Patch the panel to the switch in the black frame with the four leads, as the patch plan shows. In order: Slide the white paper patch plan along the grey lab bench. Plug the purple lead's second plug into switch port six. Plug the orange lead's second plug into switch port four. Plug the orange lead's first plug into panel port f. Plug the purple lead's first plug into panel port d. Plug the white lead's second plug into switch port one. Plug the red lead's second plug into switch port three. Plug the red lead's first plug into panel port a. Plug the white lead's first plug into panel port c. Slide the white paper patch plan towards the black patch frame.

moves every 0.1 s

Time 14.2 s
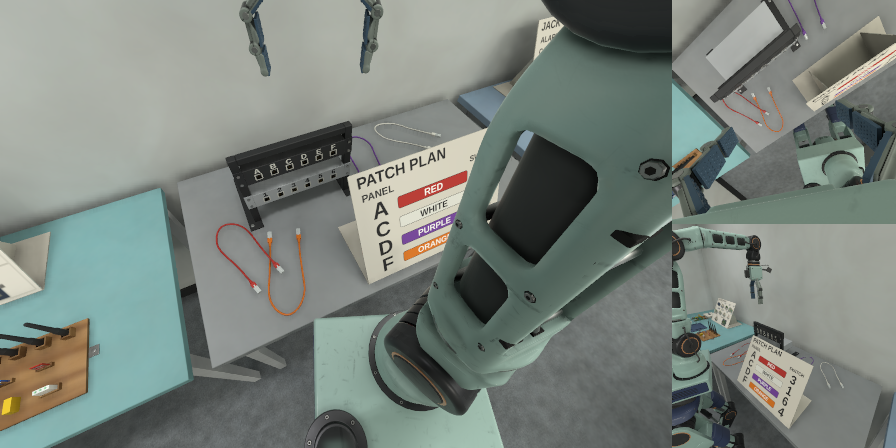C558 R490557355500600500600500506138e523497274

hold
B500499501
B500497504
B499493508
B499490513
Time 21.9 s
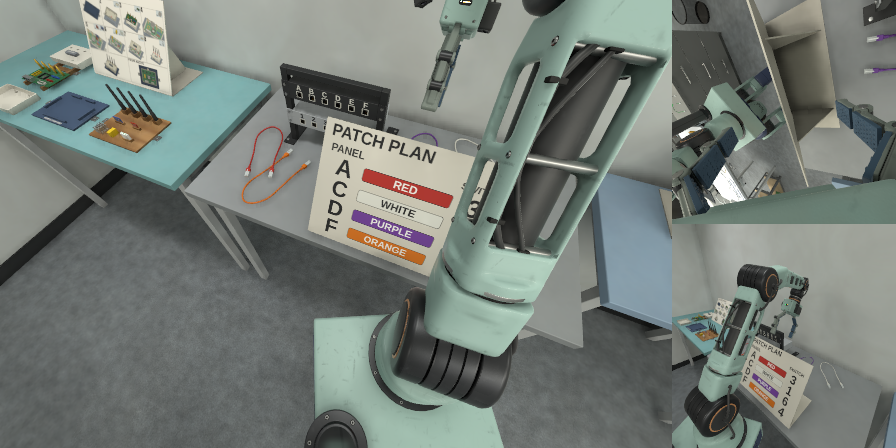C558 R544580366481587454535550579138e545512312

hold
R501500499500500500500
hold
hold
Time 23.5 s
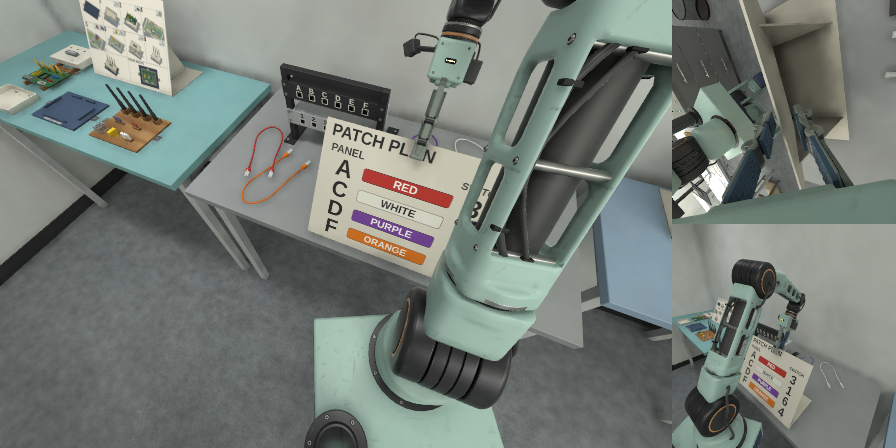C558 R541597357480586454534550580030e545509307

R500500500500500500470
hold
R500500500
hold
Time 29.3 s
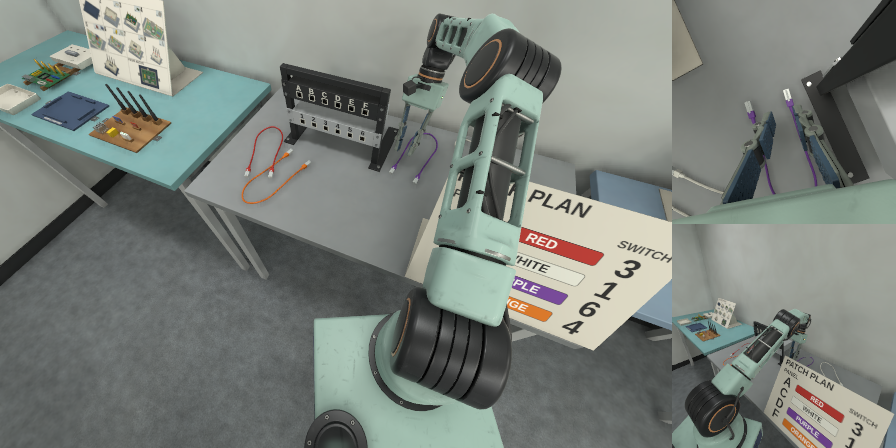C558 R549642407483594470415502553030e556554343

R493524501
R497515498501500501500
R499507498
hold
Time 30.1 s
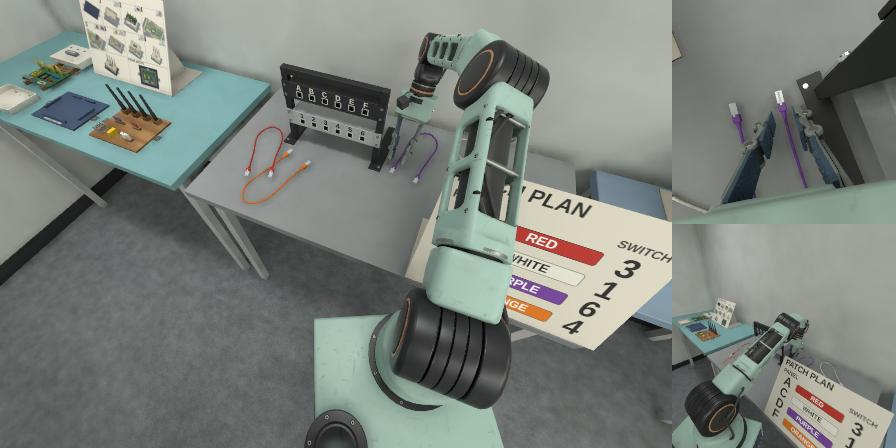C558 R547649406483594471414500551030e556556344

R499504498
R499504498
R499504498
R500504498
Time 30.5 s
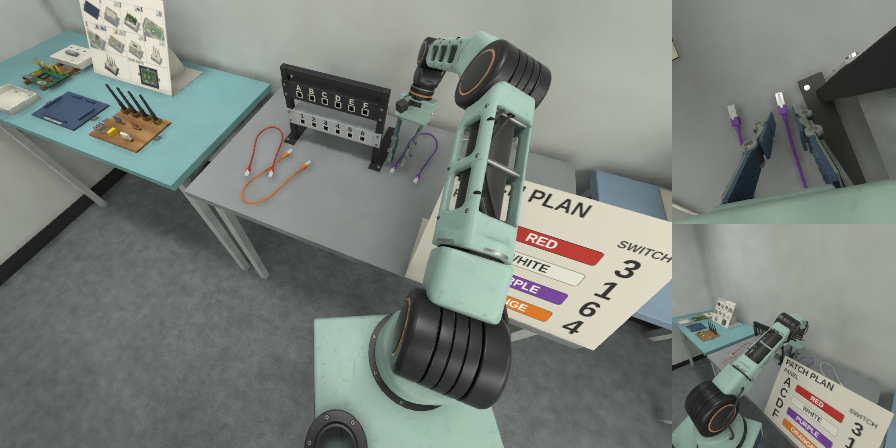C558 R546651406483594471414500551030e557556343

R499504497
R499504497
R499504498
R499504498
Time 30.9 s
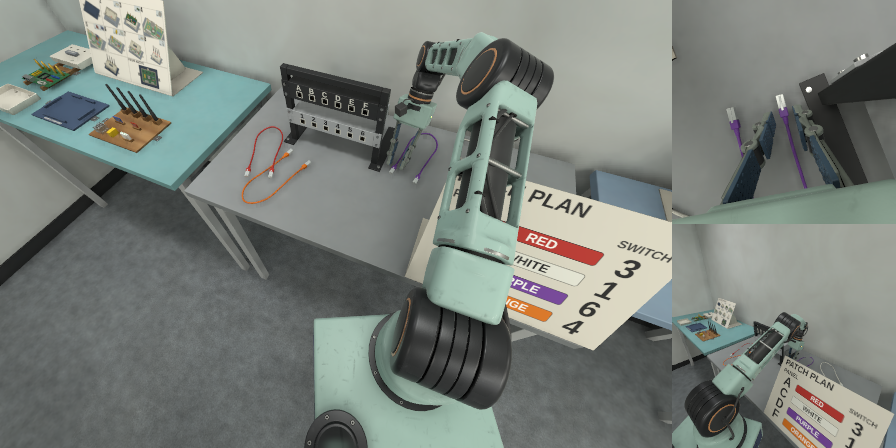C558 R546653405483594471414500551030e557556343

R498504497
R498503497
R498503497
R500500500
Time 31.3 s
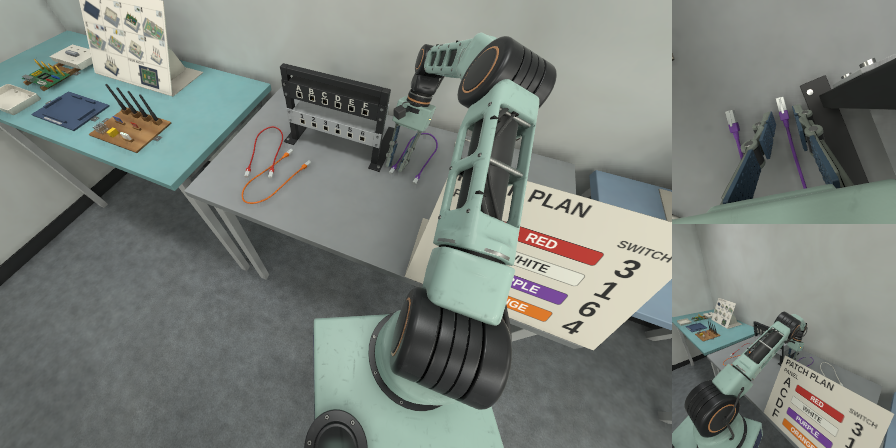C558 R545654404483594471414500551030e557555343

hold
hold
hold
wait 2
R500500500500500500490
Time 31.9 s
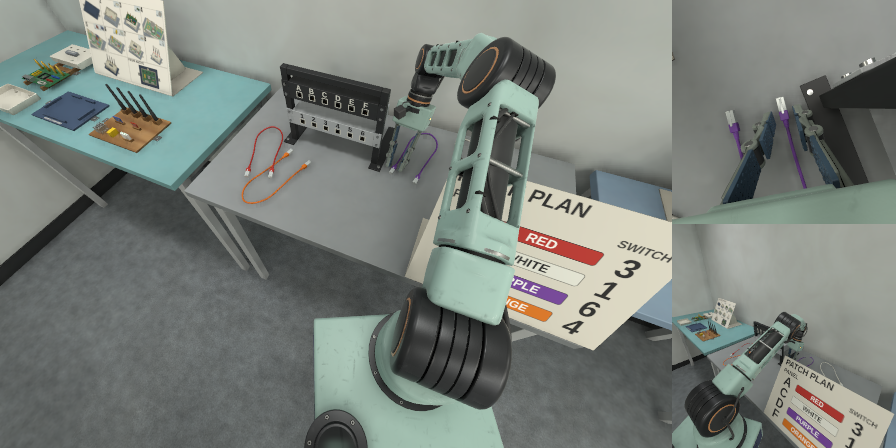C558 R545654404483594471414500551030e557555343

R500500500500500500490
R500500500500500500471
hold
hold
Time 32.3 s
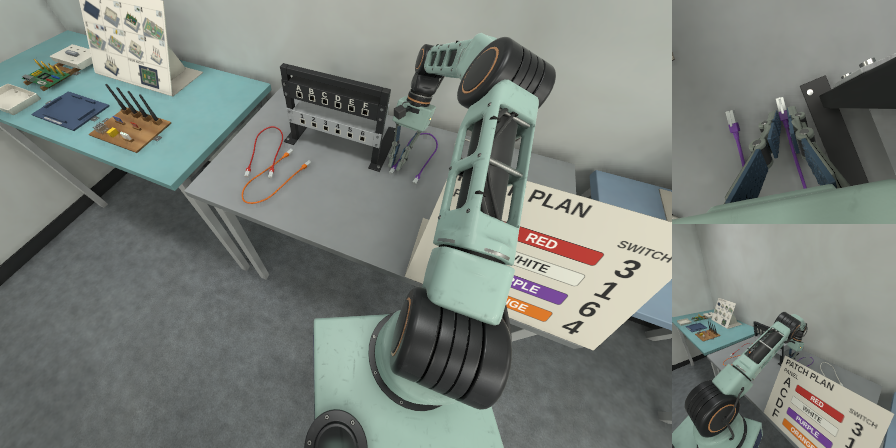C558 R545654404483594471414500551013e557555343

hold
hold
hold
R500495499
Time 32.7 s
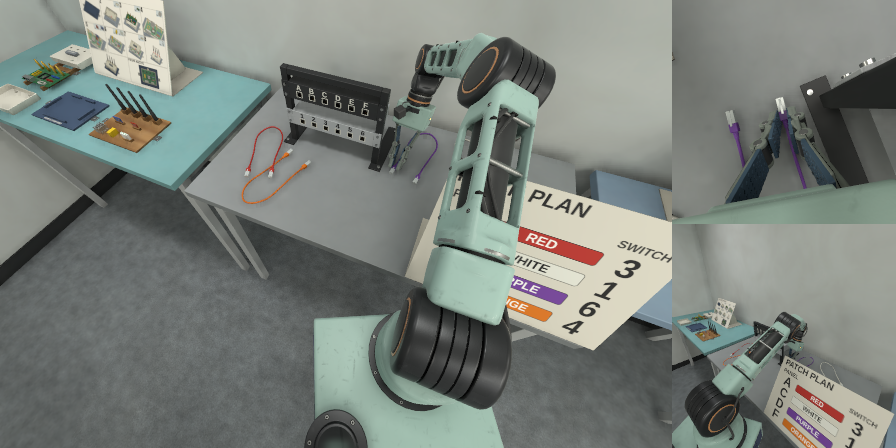C558 R545654404483594471414500551012e557555343

R499489497500501500500
R497480490499503501500
R494474482498507501500
R487474473498515502500
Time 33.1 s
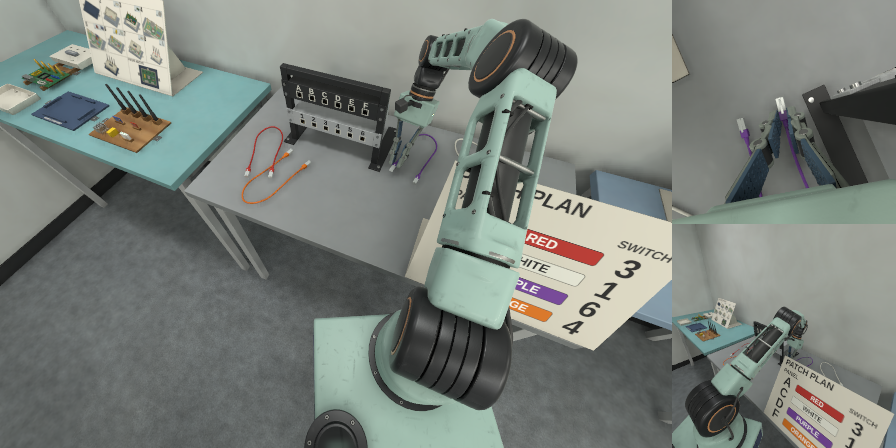C558 R544646399480594471417500556012e558547339

R478480468497524503500
R471490470497534504500
R466498478497541505500
R465500488498545505500
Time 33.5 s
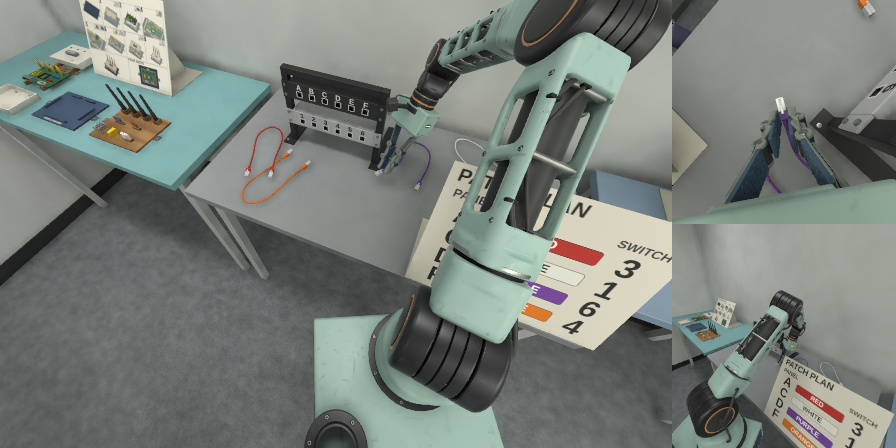C558 R532641387464591481452499588012e561530326

R467499497499546504500
R470496503499546504500
R473492507500546504500
R477488509501546503500
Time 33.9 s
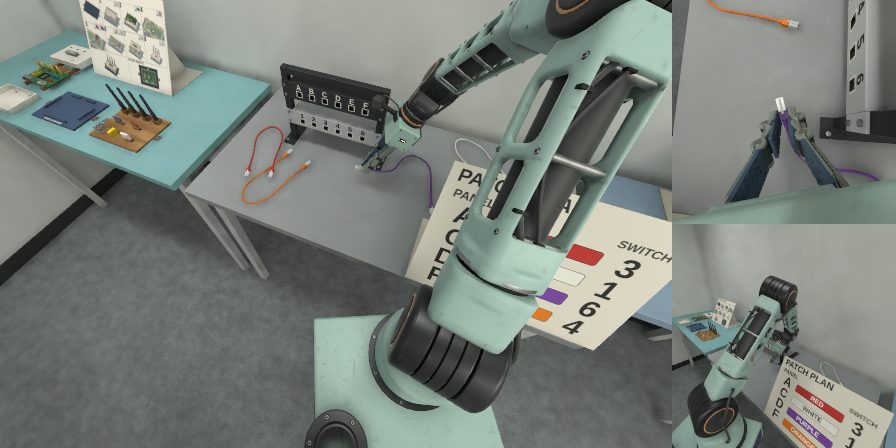C558 R519640388455589509519499598012e557519316

R481485509501546502500
R485484509502546502500
R489486507502544502500
R493490504501536501500
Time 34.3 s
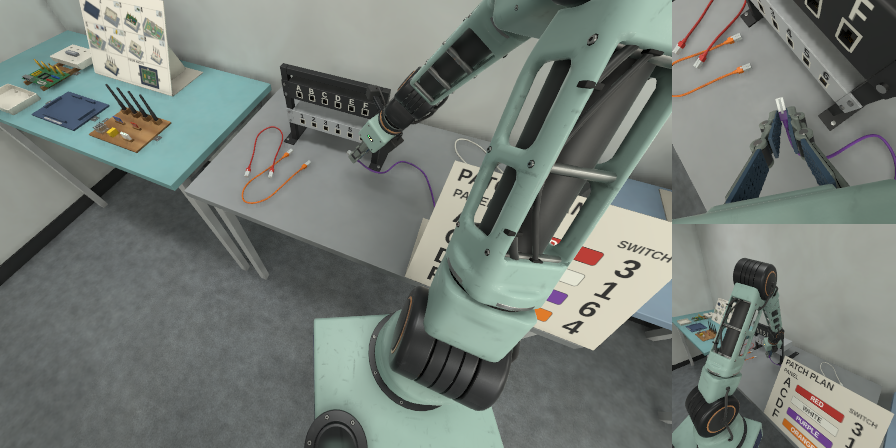C558 R512634391469587538577499564012e544509306

R496493502501527500500
R498495502501522500500
R498495501501521500500
R497495501501520500500e464496491
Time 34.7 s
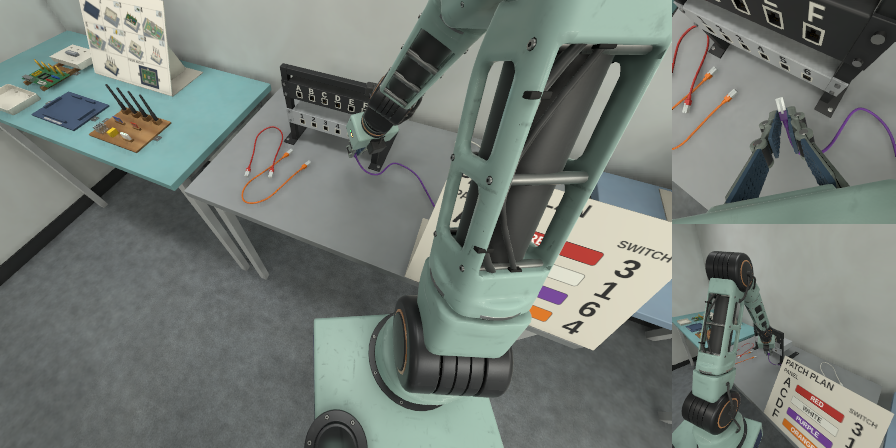C558 R511631392485586548595499531012e529505301

R498496500501518500500e465498490
R500497499500518500500e462500490
R499496499501517500500
R499496499501517500500
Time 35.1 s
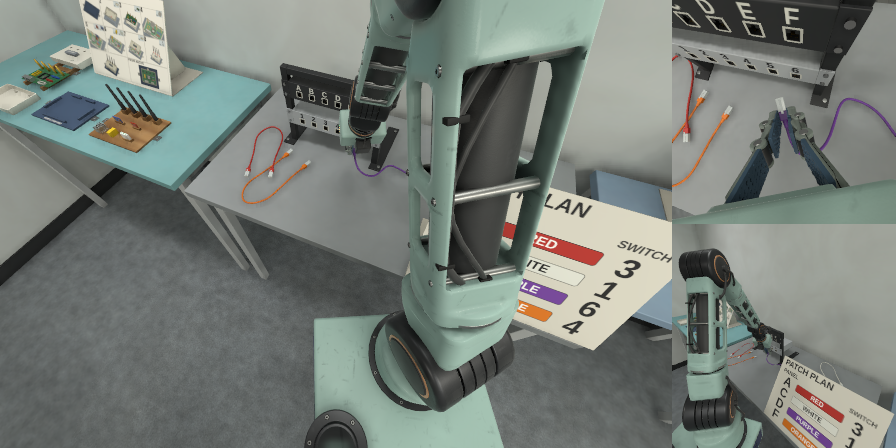C558 R510629391498586551600499506012e514505296

R500498501501519500500
R501499504501522499500
R503503509501519499500
R505507514501511499500
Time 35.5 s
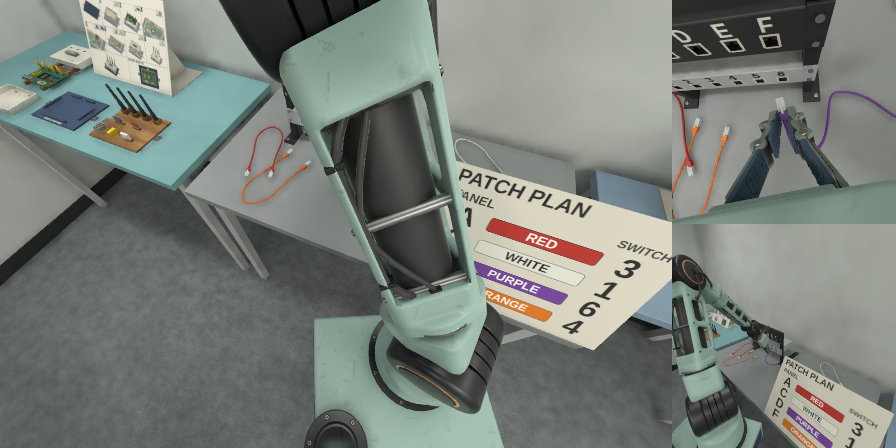C558 R511629393513585550597499477012e494510294

R507511514
R505509510
R503505506
hold
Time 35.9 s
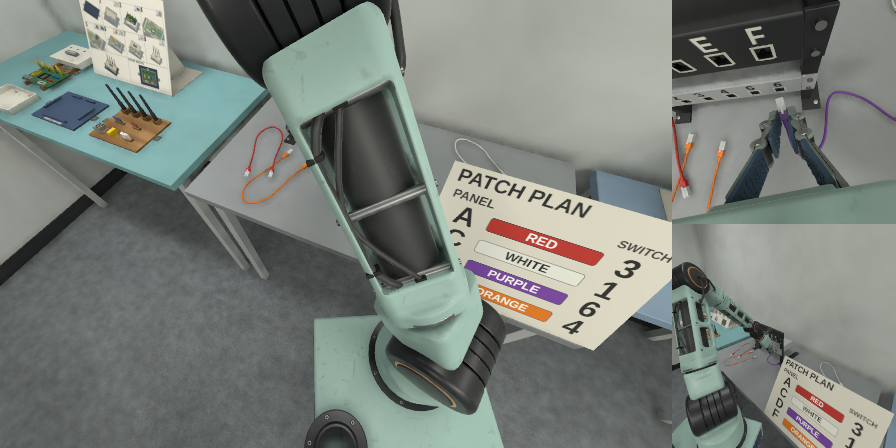C558 R513633398515585550596498474012e492514299

hold
hold
R500501501501501500500
R501502503502502500500
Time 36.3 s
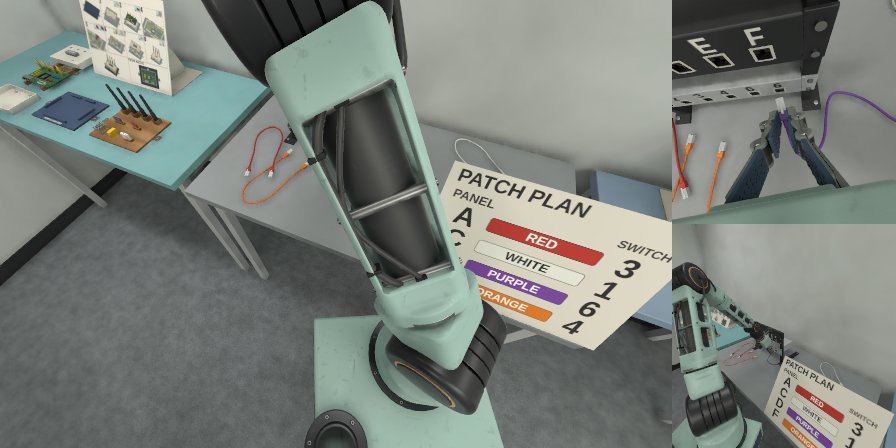C558 R513633398515585551596499473012e492514299

R501502504
R502502504
R502502504
R501502504
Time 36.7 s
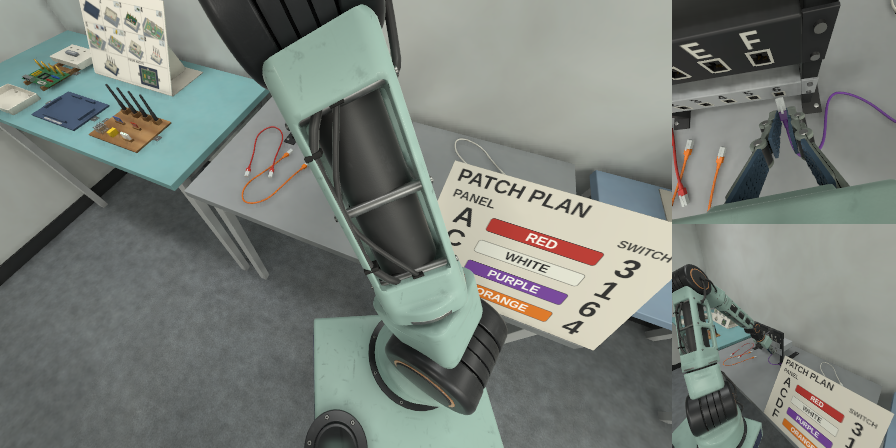C558 R514634400516584551596499472012e492515301

R501501503
R501501503
R501501503
R501502503
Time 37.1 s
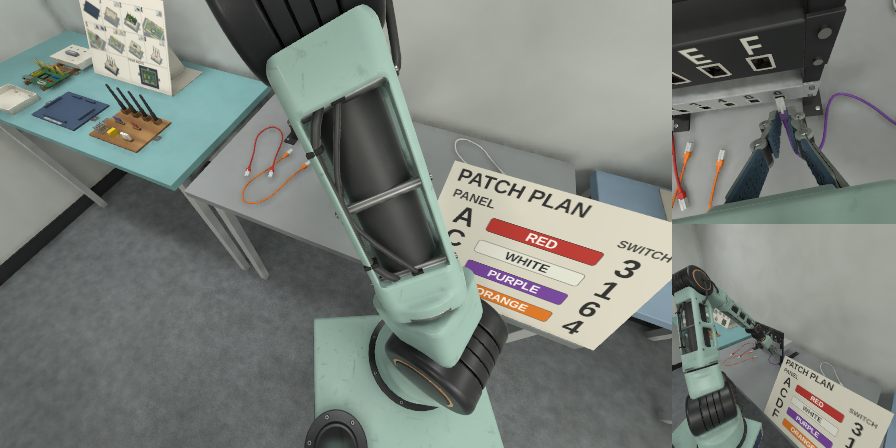C558 R514635401516584551596499472012e492515302

R501502502
R500500500
hold
hold
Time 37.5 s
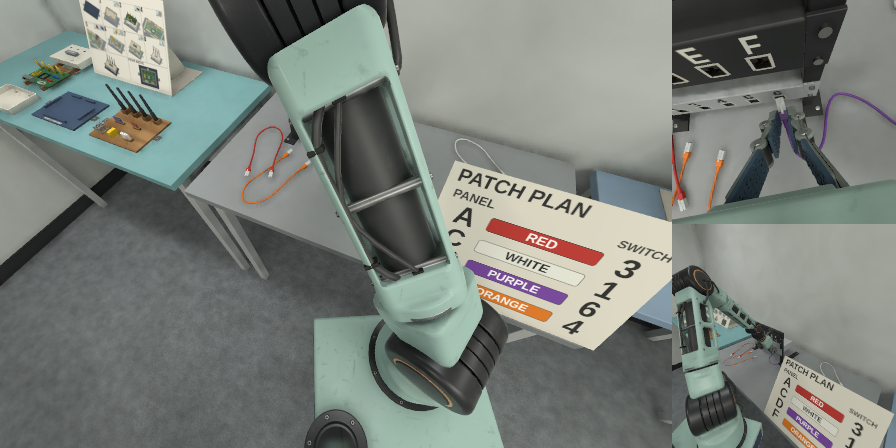C558 R514635401516584551596499472012e492515303

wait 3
R501501500
R502501500499501500500
R502499502496504502500
R500498503492506503500
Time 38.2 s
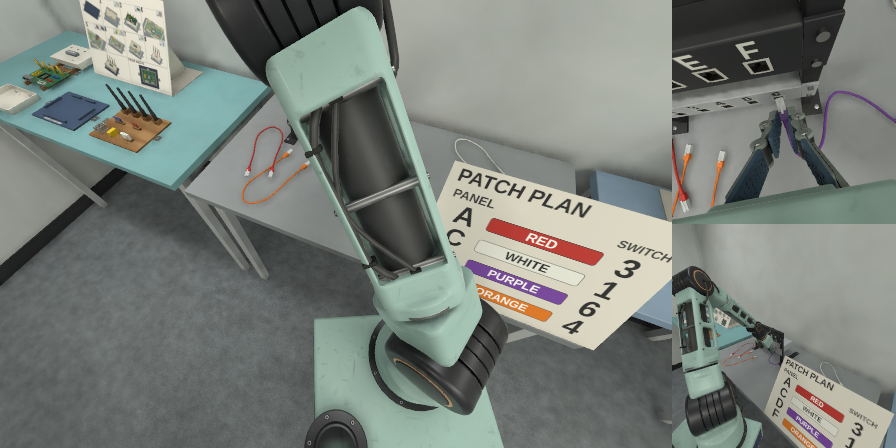C558 R515634402516587547595499469012e492516303

R500497504490507503500
R500497504490507503500
R500498503494504503500
hold
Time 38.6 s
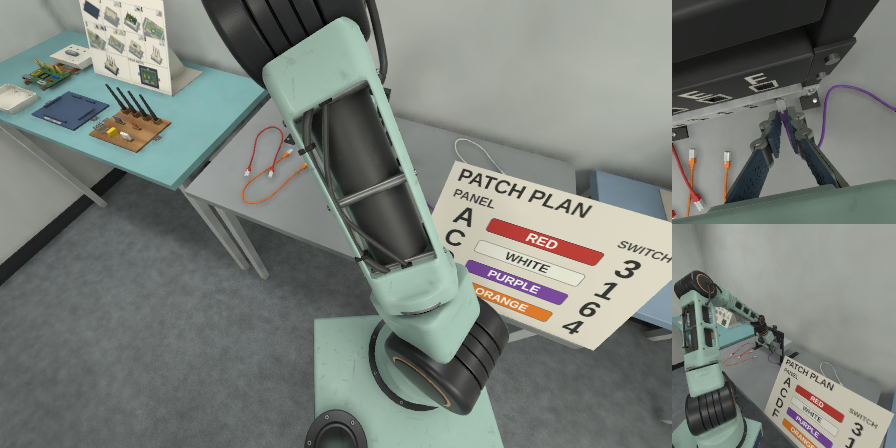C558 R514633403516592535592499462012e490519307

hold
hold
R500499502496502501500
R501498504493503502500
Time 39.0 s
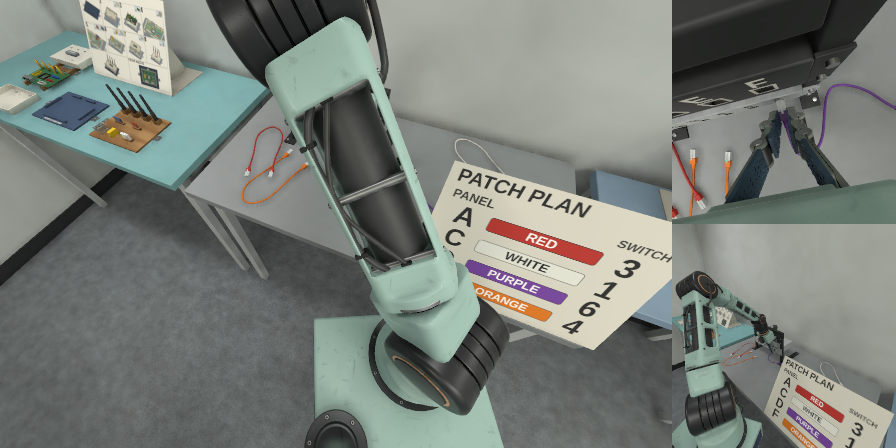C558 R514633404515594532592499460012e491520308

R502498505495502502500
R502499505498501501500
R502500505
R502500505
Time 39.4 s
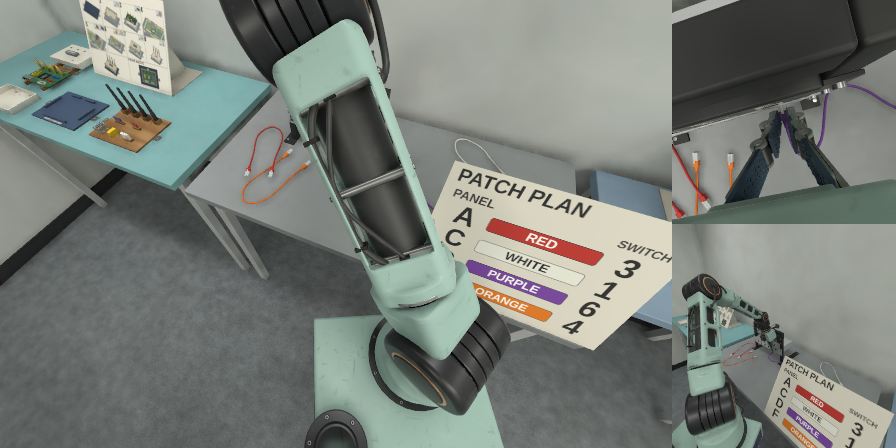C558 R515633405515595528591498459012e492521311

R502500505
R503500506
hold
R502500505
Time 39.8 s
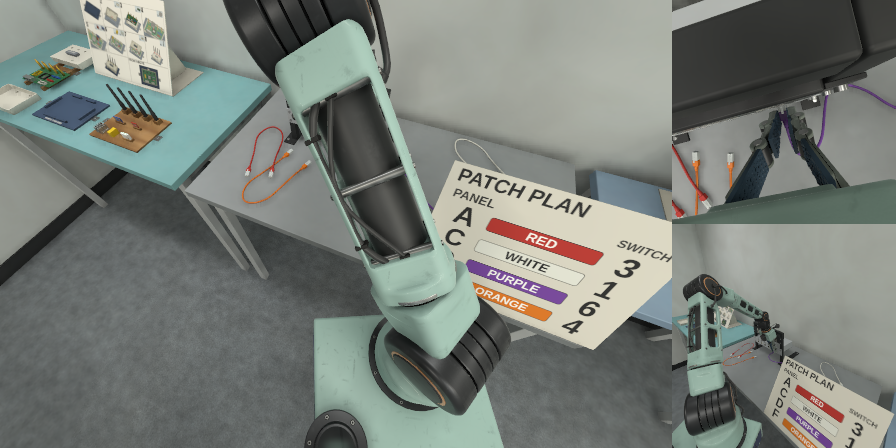C558 R515633406514595527591498459012e492522313

R501500502
R500500499
R499500498
hold
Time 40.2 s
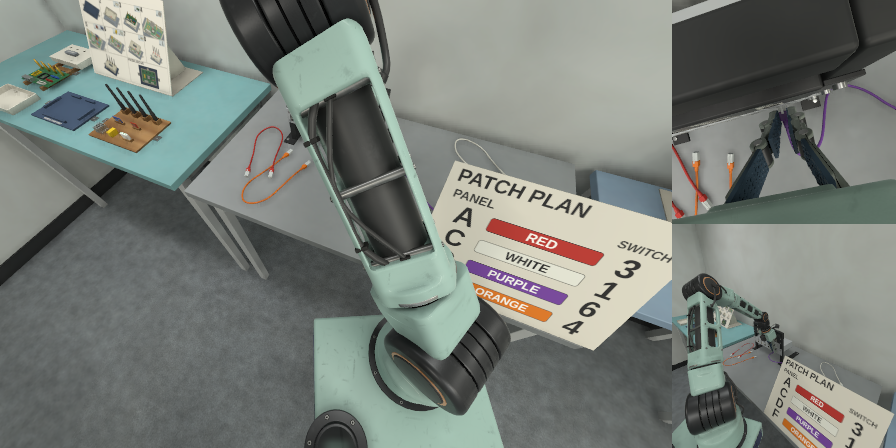C558 R515633405515595529591498459012e492521311

hold
R500500498500500500518
hold
hold
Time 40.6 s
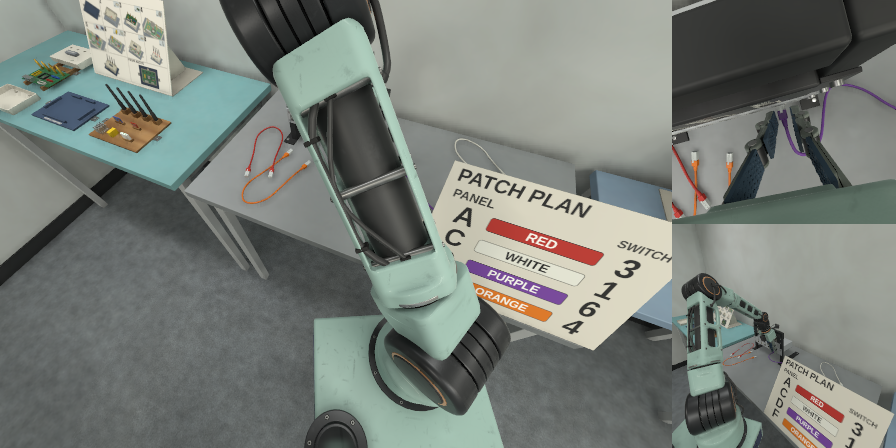C558 R515633405515595529591498459028e492521311

hold
hold
hold
R499498499
R498495497
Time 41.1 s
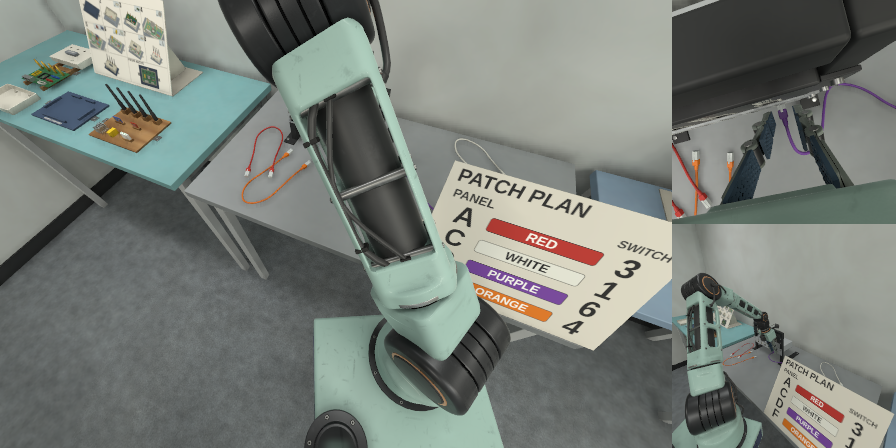C558 R515632404515595529591498459030e491521310

R493490494
R485486491500499500500
R472487493501498500500
R458492498501496500500
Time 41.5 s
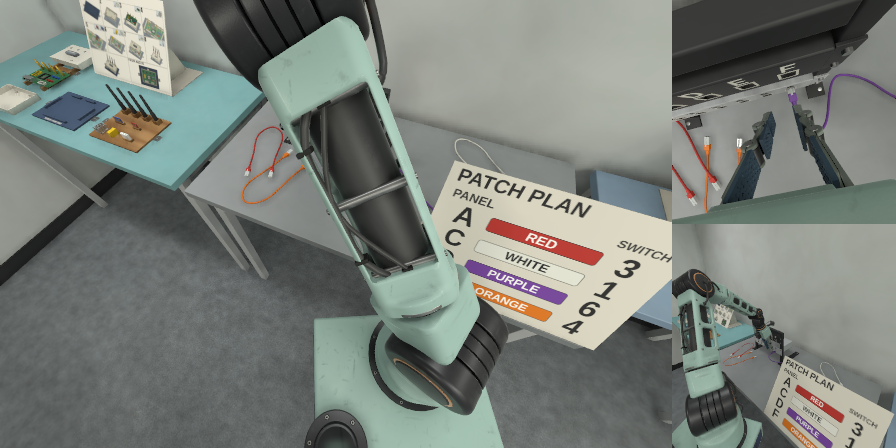C558 R506627402514594530592499461030e490518305

R446497506501494499500
R440500513501493499500
R438501518502493500500e476520503
R438501520502493500500e477523506
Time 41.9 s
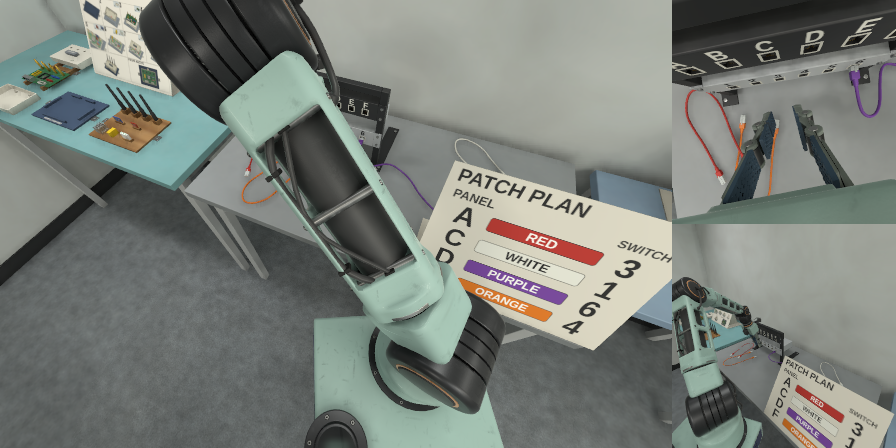C558 R479627407512594533596498471030e480524304

R440503520502492500500e480524509
R443509519502493501500e482526511
R449519518502494501500e483529514
R458531516502495501500e485532516
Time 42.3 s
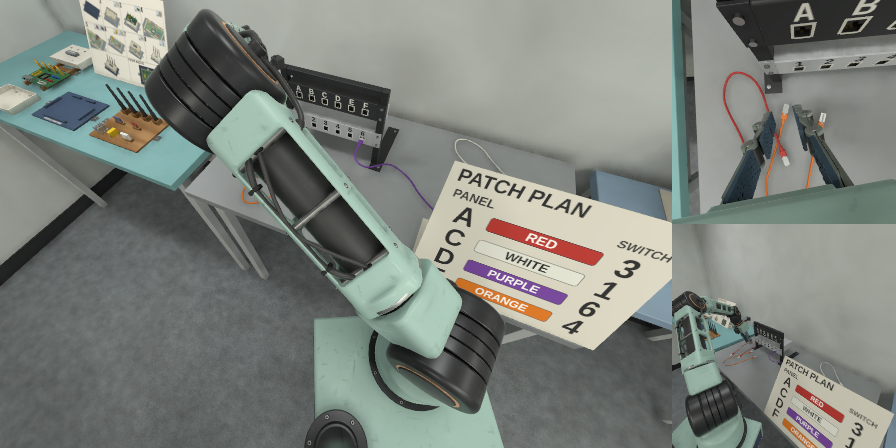C558 R456632415509593536598499480030e471537309

R471538514501496501488e489532515
R484538513501497501500
R493531510
R499521507
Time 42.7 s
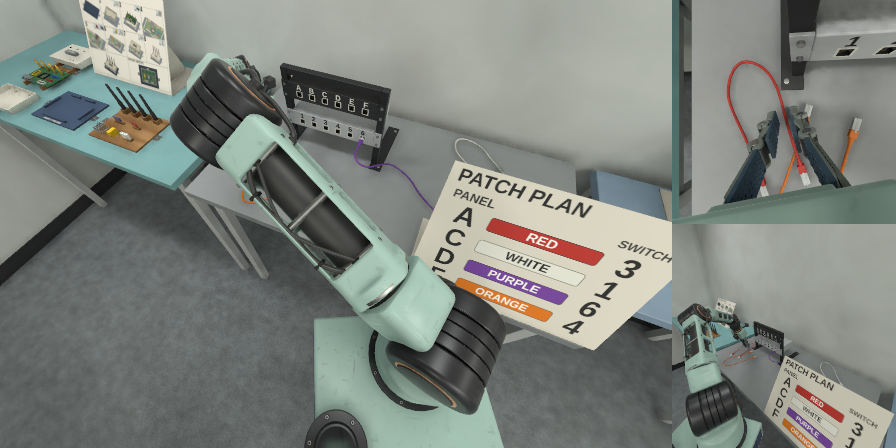C558 R449647420507593537599499483018e468549316

R501511504
hold
hold
hold
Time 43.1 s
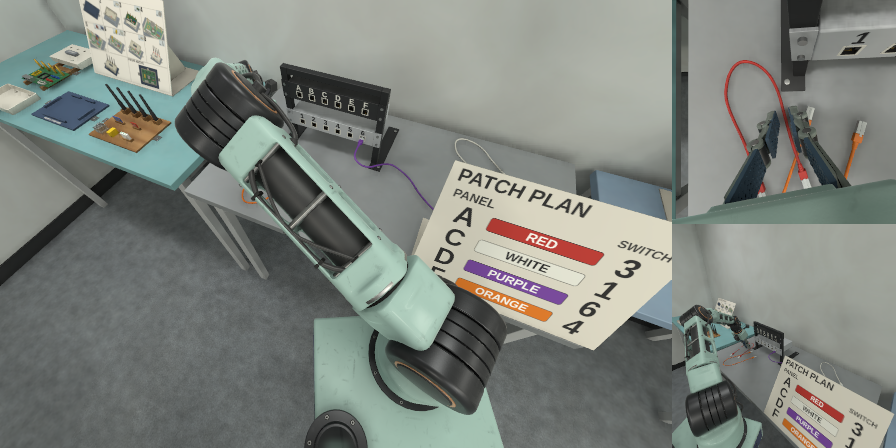C558 R449649421507593537599500483018e468551317

hold
hold
R500502501
R500504502
R500506502
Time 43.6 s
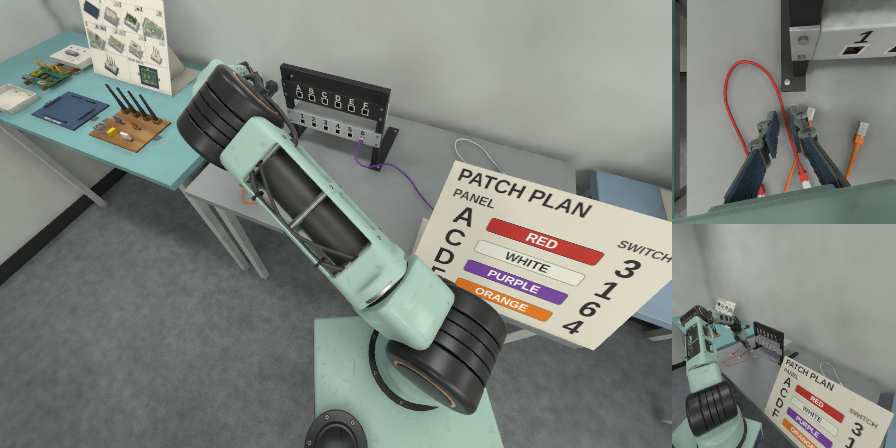C558 R449650421507593537599500483018e468552317

R499505502
R499505502500499501500
R500505502
R501505501
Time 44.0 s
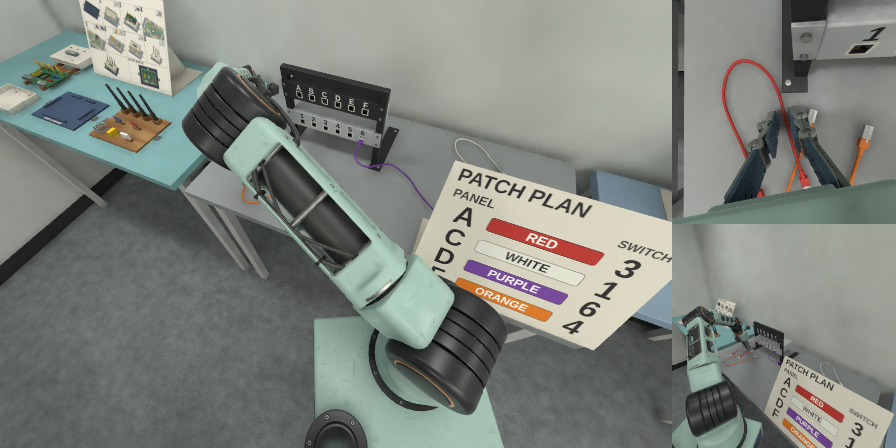C558 R449652422506593537599500484018e468553319

R499505501
R499505501
R500504501
R500503500
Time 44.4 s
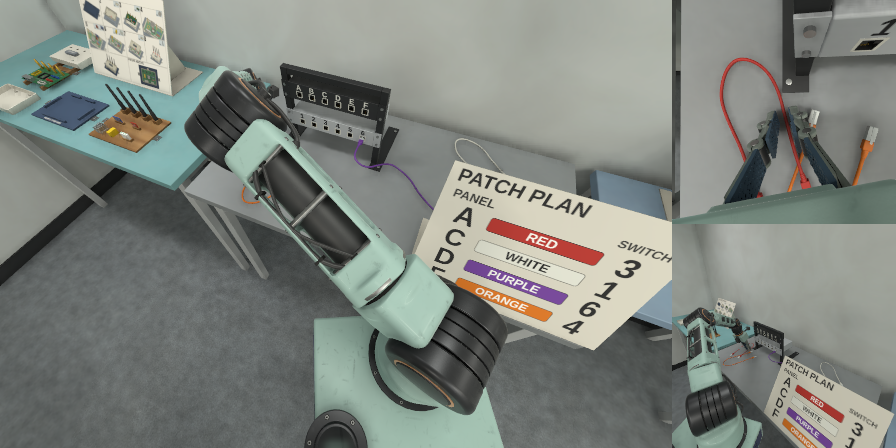C558 R449654423506593537599500484018e468554319

R500503500
R500503500
R500500500
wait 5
R500500500500500500482
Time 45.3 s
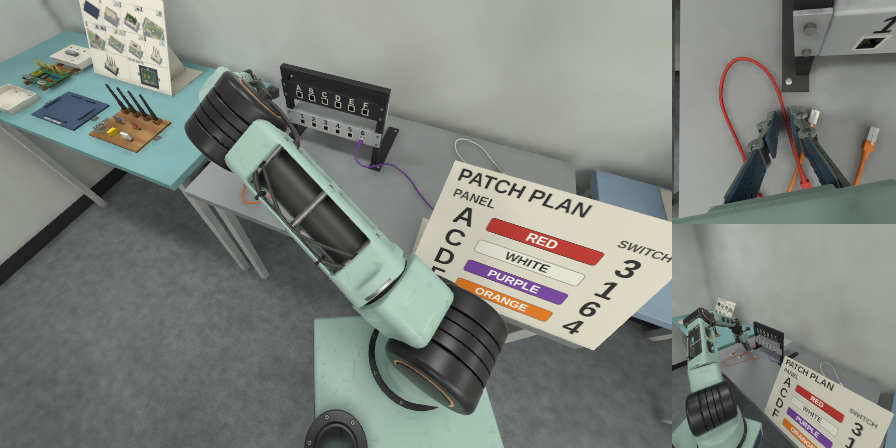C558 R449654422506593537599500484018e468555319

hold
hold
hold
hold
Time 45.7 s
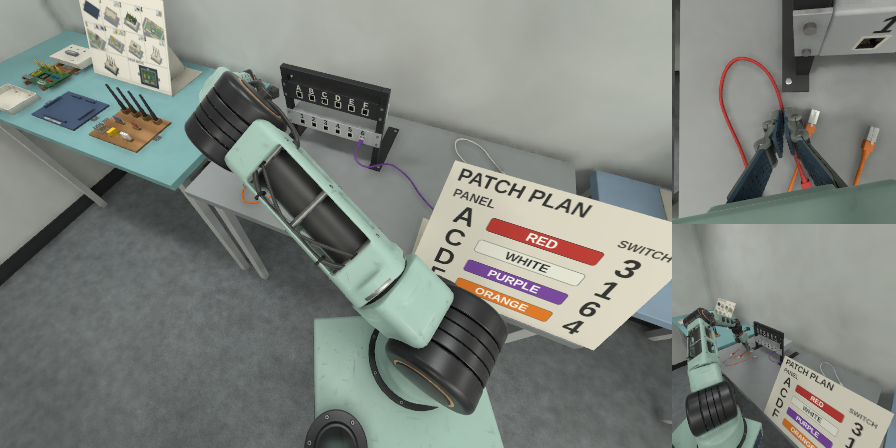C558 R449654422506593537599500484004e468555319

hold
hold
hold
R499496501
R498491501
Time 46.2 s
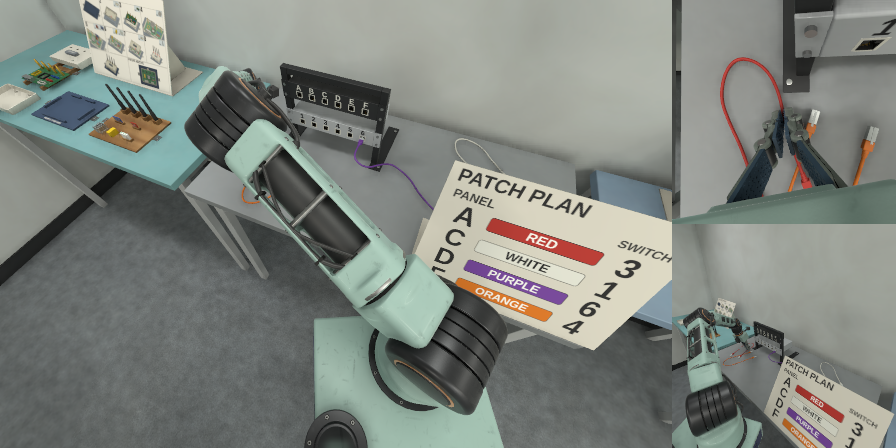C558 R449653423506593537599500484004e468554319

R496486504
R492484507
R488487512
R485494515
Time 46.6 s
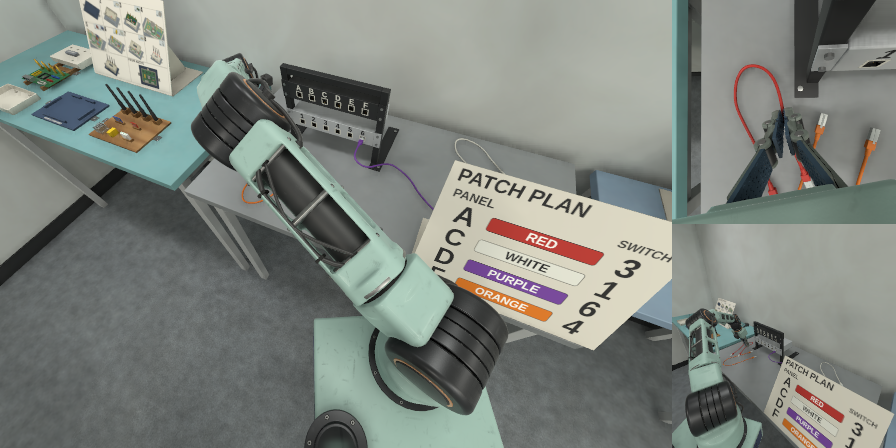C558 R445647427506593537599500484004e469556321

R484503515
R486510512
R491513507
R496513504
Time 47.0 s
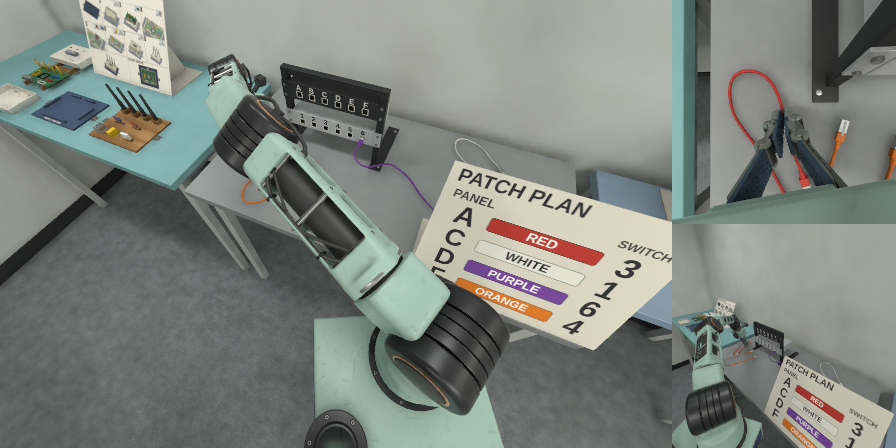C558 R440652431506593537599500484004e470566326

R499510502
R500507500
hold
hold
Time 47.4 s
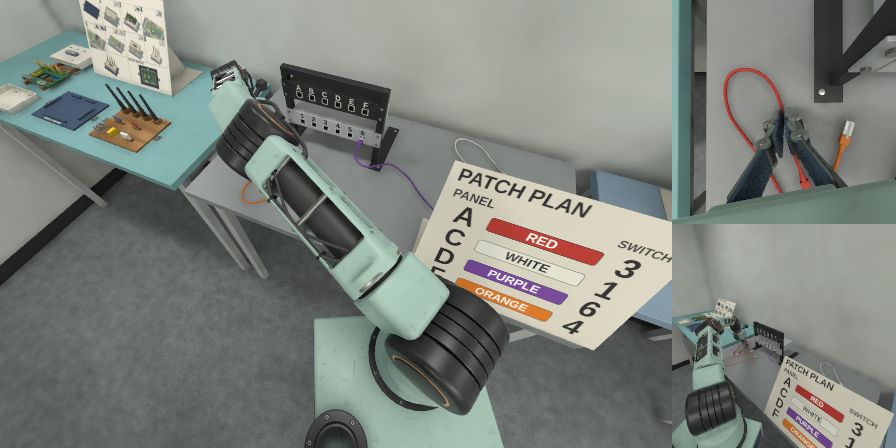C558 R440654431506593537599500484004e470568327

hold
hold
R500500500500500500526
hold
hold
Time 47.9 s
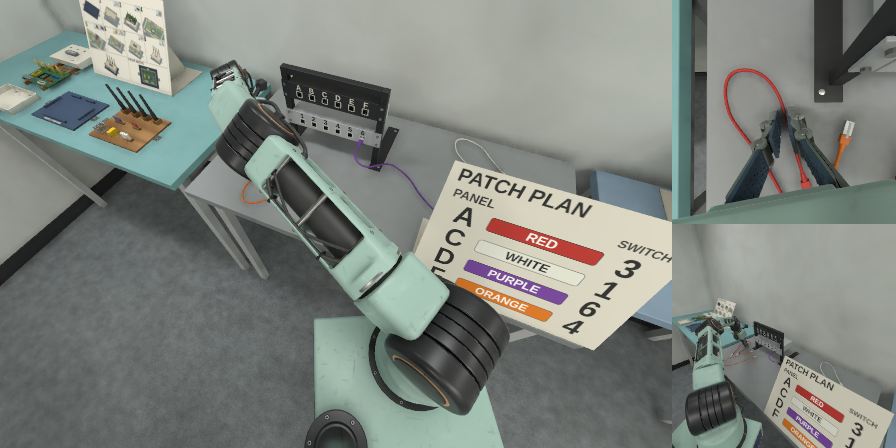C558 R440654431506593537599500484017e470568327

hold
hold
hold
R499498499
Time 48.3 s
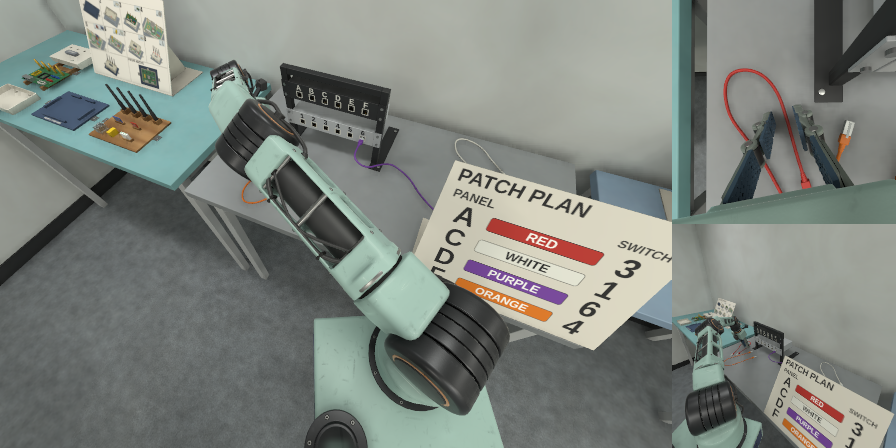C558 R440654431506593537599500484030e470568327

R499495496
R499487492
R499479488500501500500
R504470484500504500500
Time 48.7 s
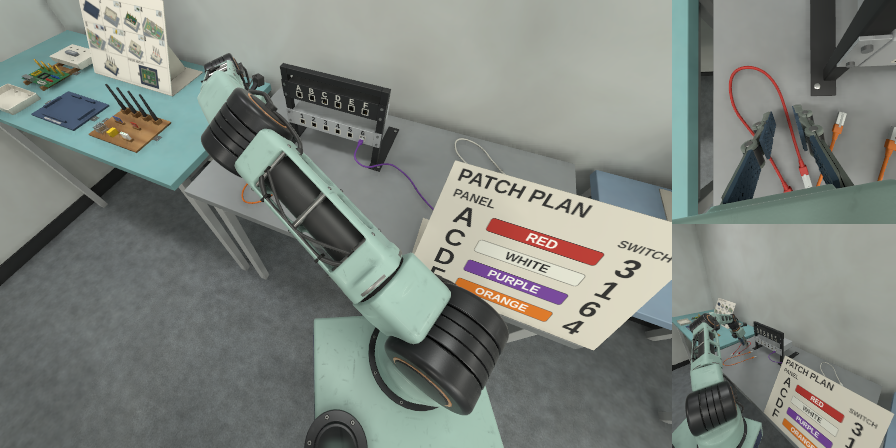C558 R439647427506593537599501483030e468562323

R513465479499507499500
R524463473499511499500
R533466468499516500500
R538476464498518500500
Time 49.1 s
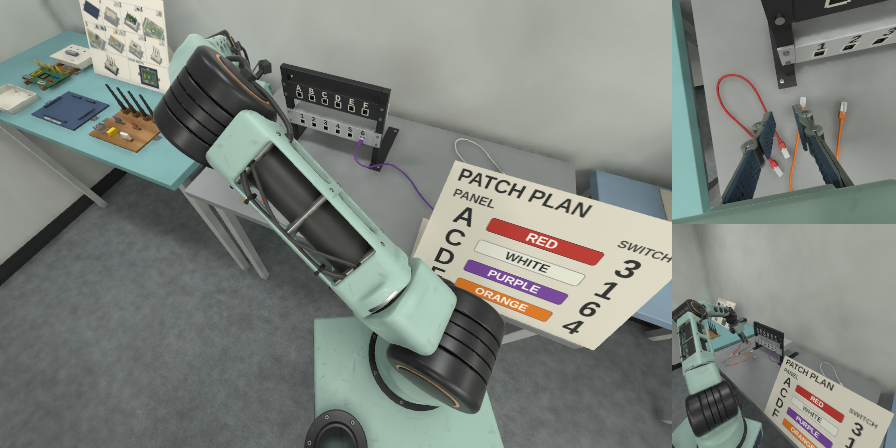C558 R451632415512593535594501465030e467545312

R540491463498519500500e497475471
R538508466498518500500
R534523471498516500500
R528532481499512499500
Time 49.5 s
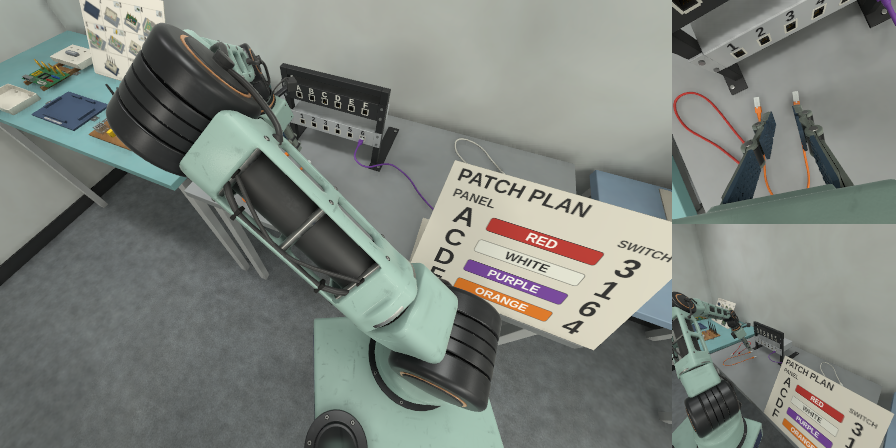C558 R466637401519594529582501443030e466536302

R520534491499507499500
R512527498499504499500
R506518502
R502510503500500500500
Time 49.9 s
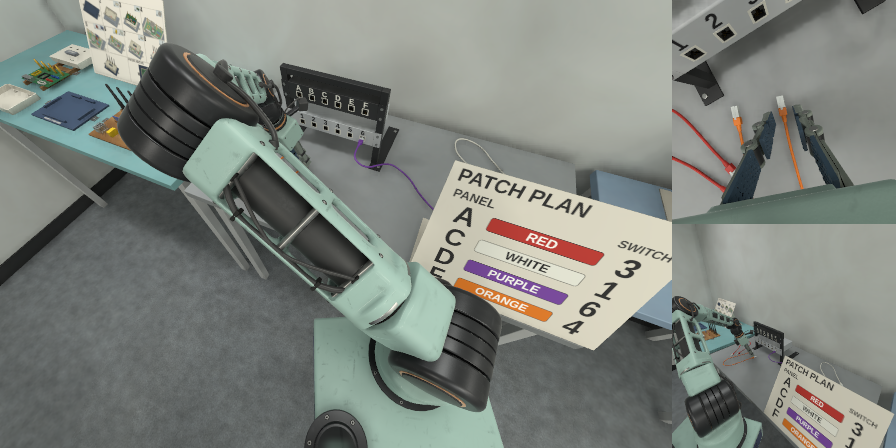C558 R471648400521594527579500439030e465540304

hold
hold
hold
R499501500
R499503500
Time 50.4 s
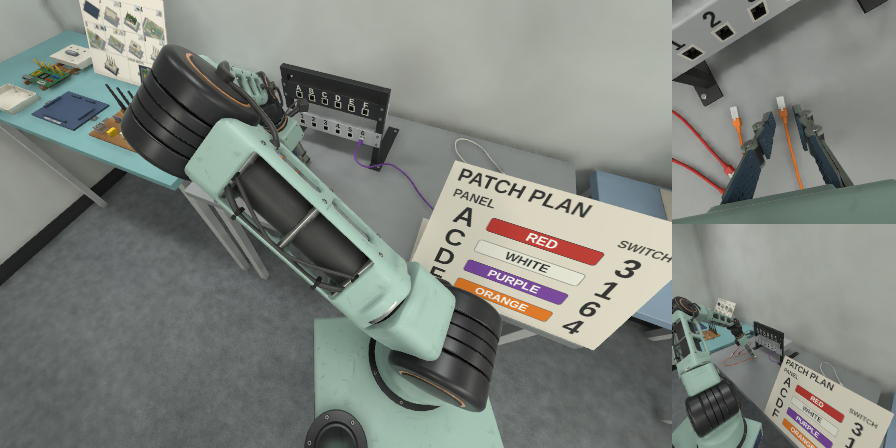C558 R471648401521594527579500439030e465541305

R499504500500501500500
R499505500
R499505500500501500500
R499505500500501501500
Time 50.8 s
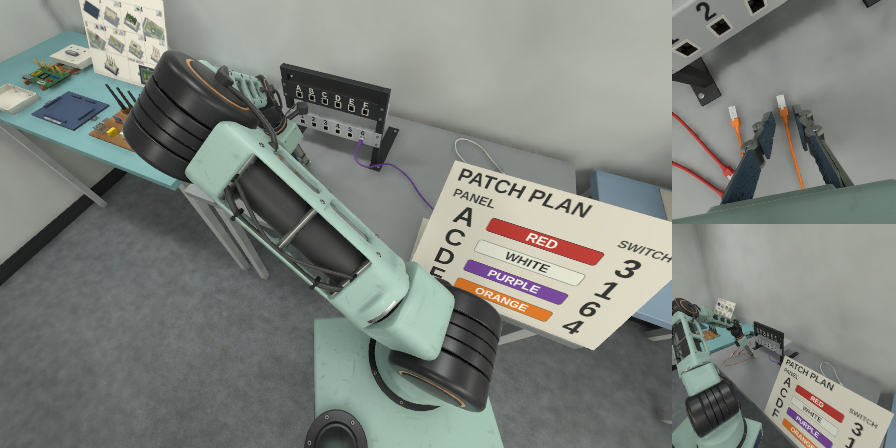C558 R470650401522594527579500438030e464543305

R499504500500501501500
R499504500500501500500
R499505500500501500500
R499505500
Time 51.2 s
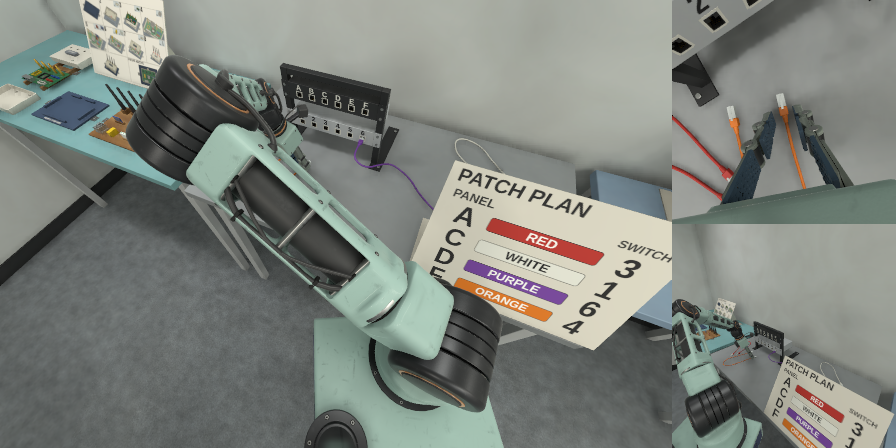C558 R470652401521594527578500437030e464544306

R500504501
R501503502
R503503503
R503504503
